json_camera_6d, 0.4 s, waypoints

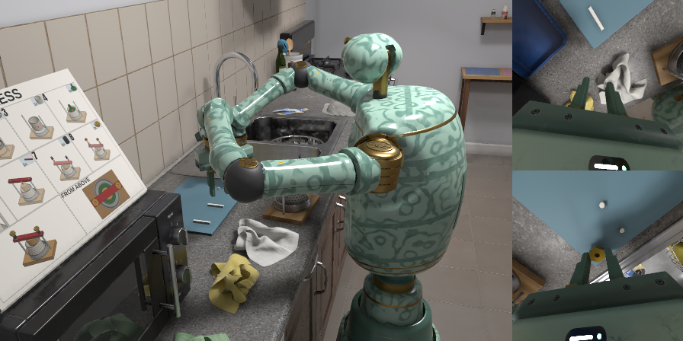R -58 22 1703, 4 92 39, -67 -26 69, 28. L -98 53 1333, 3 92 39, 93 -17 34, 30. Base. Camera 726, -4 -92 -39
{"right": {"position": [-0.058, 0.022, 1.703], "rotation": [-0.740, 0.287, -0.609, -0.672, -0.261, 0.693], "gripper": 0.028}, "left": {"position": [-0.098, 0.053, 1.333], "rotation": [-0.379, -0.354, 0.855, 0.925, -0.170, 0.340], "gripper": 0.030}, "base": [0.000, 0.000, 0.000]}

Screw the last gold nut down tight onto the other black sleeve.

{"right": {"position": [-0.058, 0.011, 1.697], "rotation": [-0.739, 0.287, -0.609, -0.672, -0.262, 0.693], "gripper": 0.000}, "left": {"position": [-0.098, 0.053, 1.333], "rotation": [-0.367, -0.365, 0.855, 0.930, -0.168, 0.328], "gripper": 0.030}, "base": [0.000, 0.000, 0.000]}
